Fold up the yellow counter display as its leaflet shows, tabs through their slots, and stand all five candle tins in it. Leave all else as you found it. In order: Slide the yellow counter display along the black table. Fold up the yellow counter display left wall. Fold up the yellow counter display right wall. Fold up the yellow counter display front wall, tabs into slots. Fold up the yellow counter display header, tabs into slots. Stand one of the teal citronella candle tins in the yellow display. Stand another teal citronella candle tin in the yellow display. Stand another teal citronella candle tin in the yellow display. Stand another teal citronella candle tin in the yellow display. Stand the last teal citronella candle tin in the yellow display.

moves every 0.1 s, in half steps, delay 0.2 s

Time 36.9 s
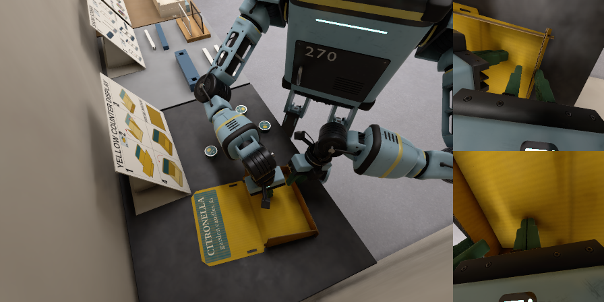C555 R527693336523597504405523479000e482638403 L548683341471595493593530522025e636631323

R420446488499498504533 L475462500506500473487
R388462480499500509500 L448494494501500496500
R372478475497500511528 L432532491497500518493
R366486470498500513500 L442550492495500523500
R366486470498500513526 L462546494495500516500
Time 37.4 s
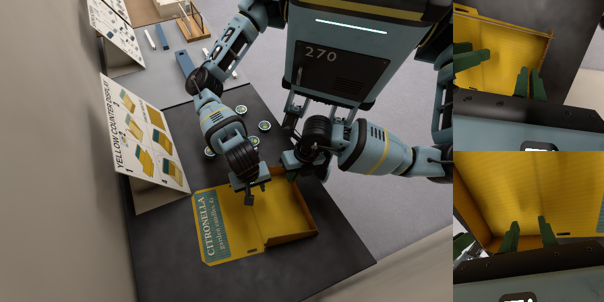C555 R507682333519598504404520478043e473630404 L540677340485599496596516523000e623627323

R371490473496500514500 L482528497497500509500
R382500476496500514508 L496512499
R418514483497500509500
R457522491
R484518497499500504500
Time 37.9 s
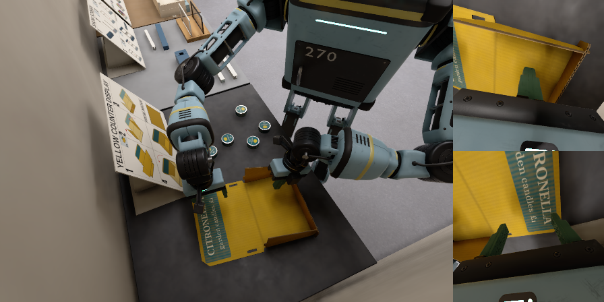C555 R476680327509600502403509478079e470622402 L533685338475597494594526522000e622631325

R496508499
hold
hold
R501528496 L498520501
R501552491 L496536499
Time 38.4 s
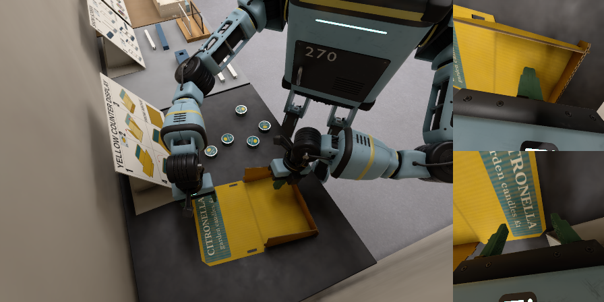C555 R471683325506600501403506477079e471622401 L534685338475597494594526522000e622631325

R504554494 L497542499
R503536497500498500500 L497532499
R504524501 L500524500
R504514501 L501516502
L500512500
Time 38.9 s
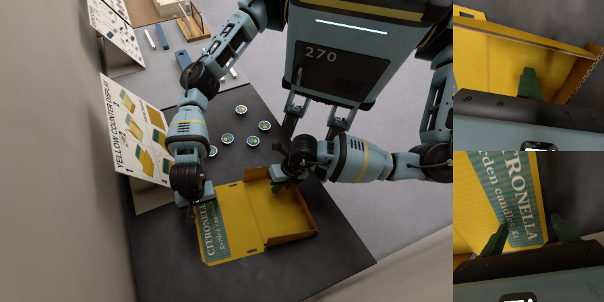C555 R471693324506600502403506477079e475625398 L533693338475597494594526522000e622634328

R503508501
hold
R503506501
R505506503
R514506504 L500514500
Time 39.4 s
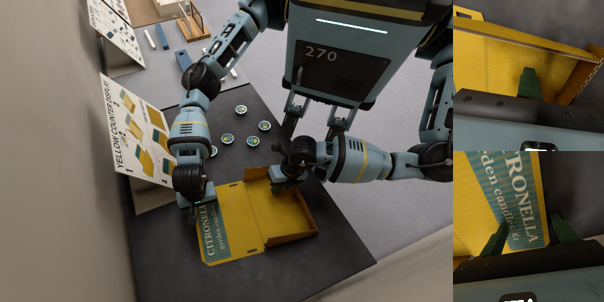C555 R471694324505600501403505477080e475625398 L533694338474596494594526522000e622634328

R523502505 L498516501
R521490506
R509478501502500493500
R499478498503500491500
R490488495503500489495
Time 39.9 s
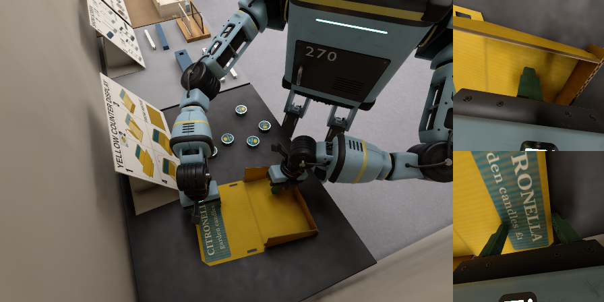C555 R473693325504600501403504477081e474625400 L533694338475597494594526522000e622634328

R487504494503500489500
R491518497503500491500 L497516499
R495516497
R497506499499500498500
hold
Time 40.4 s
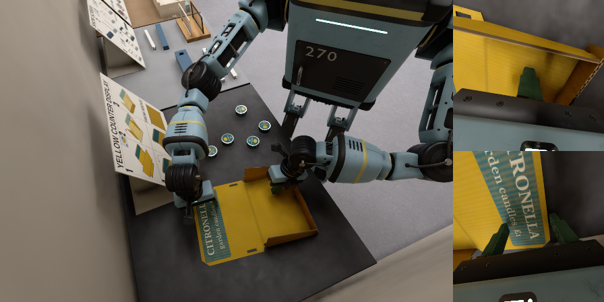C555 R472693325513599504404514477075e476624396 L533694338475597494594526522000e622634328

hold
hold
hold
R497502497
R497504497
hold
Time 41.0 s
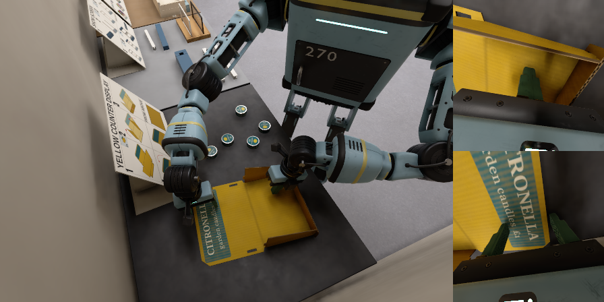C555 R471693324514599503404514477075e476624397 L533694338475597494594526522000e622634328

hold
R506506500
R513506502499500503500
R513500502
R506490500
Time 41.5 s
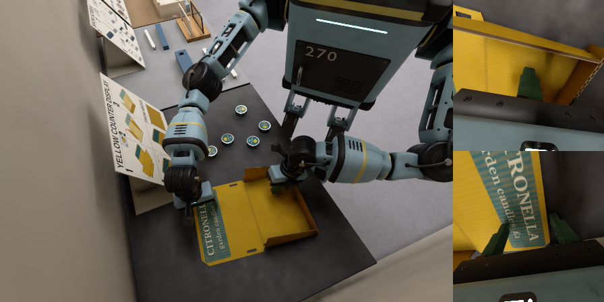C555 R472693324513599503404513477076e476624397 L533694338475597494594526522000e622634328

R506472500
R508456499501500496496
R511442501503500495500
R518430503503500495492
R527422504
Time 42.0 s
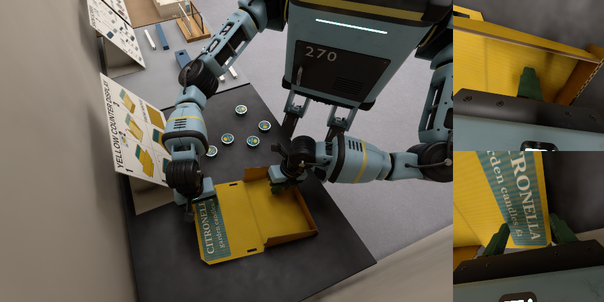C555 R473684325512599503403512477073e472622399 L533694338475597494594526522000e622634328

R539422508501498496495e487488506
R549422509
R559428512501498496495
R566430514501500497500
R571434517501500497494e494480496
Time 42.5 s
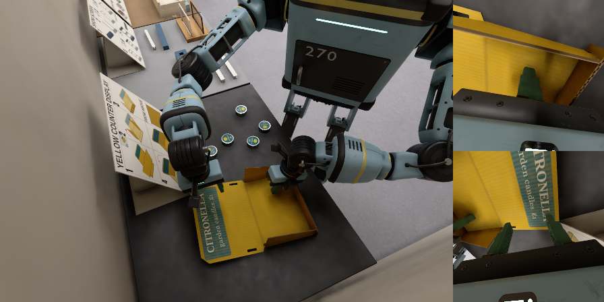C555 R483663327513599503404513477058e469617401 L533694338475596494594526522000e622634328

R573446518503500497500e491470492
R571458517503500495494e495474491
R568472515502500493500e499484492
R563480513503500495494e499480492
R552490512e501486491
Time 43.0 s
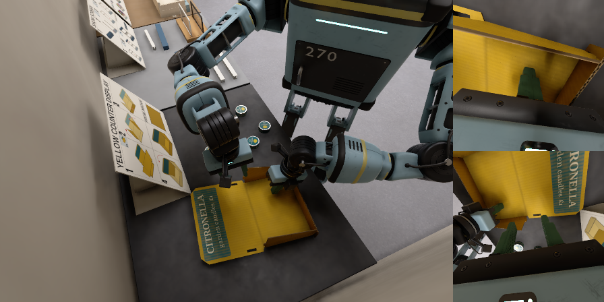C555 R502650331516599503404516477046e467612399 L533694338475596494594526522000e622634328

R541494510501500497496
R530498507
R523500505
R516502503
R511504503
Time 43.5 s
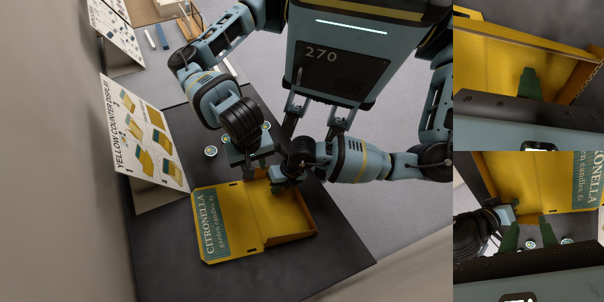C555 R512648334517598504404517477036e468610398 L533694338474596494594526522000e621634328

R506502500
R501502497500500500497
hold
hold
hold
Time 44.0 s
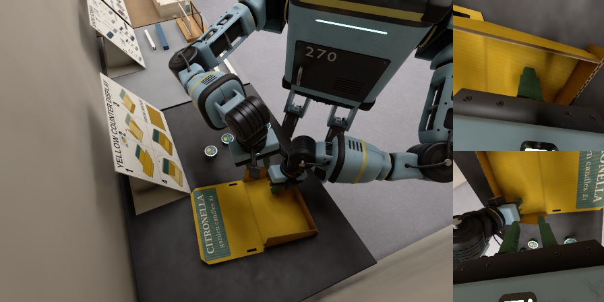C555 R515648334517598504404517477033e469611397 L533694338474596494594526522000e621634328

hold
R479508494500500500507
R458518487499500498520
R429532477501500497500
R407542467501500497517
R396548465501500497500
R392552466499500498508
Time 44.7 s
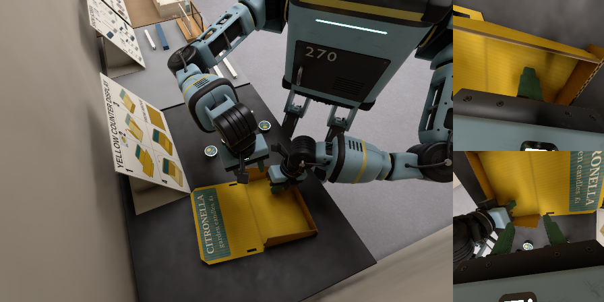C555 R507652332518598505404518477053e467611399 L533694338474596494594526522000e621634328

R396558467499500496500
R406568470501500496500
R425580476501500496500
R441588481
R465586490499500498500
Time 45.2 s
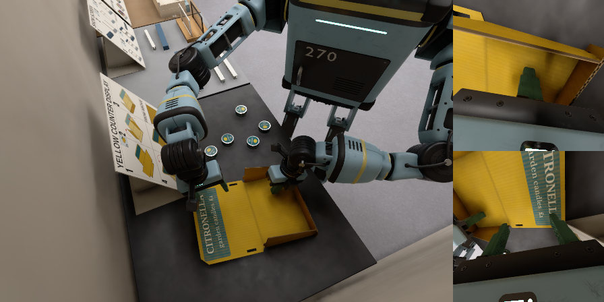C555 R477668323522597506405523477075e471613395 L533694338474596494594526522000e621634328

R488576496
R501556497
R504536499
R501518497
hold
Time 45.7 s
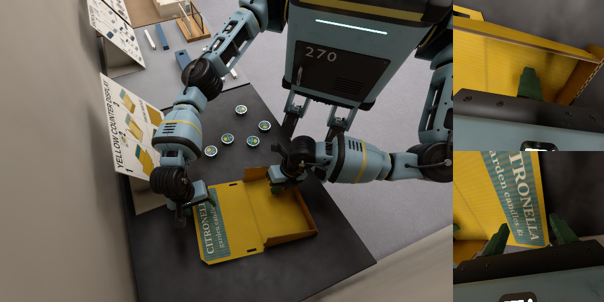C555 R472686322524597506406525477075e478617391 L533694338474596494594526522000e621634328

hold
hold
R507506502
R516504503
R518476504
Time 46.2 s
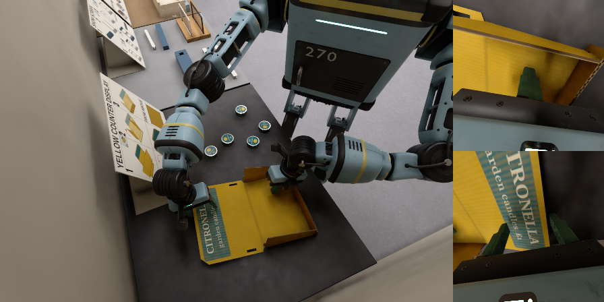C555 R472688322524597506406524477075e479618391 L532694338474596494594526522000e621634328

R518442503500500500500
R529426505501500502500
R538420506501500502500
R548420512499500503500
R557422513499498503494
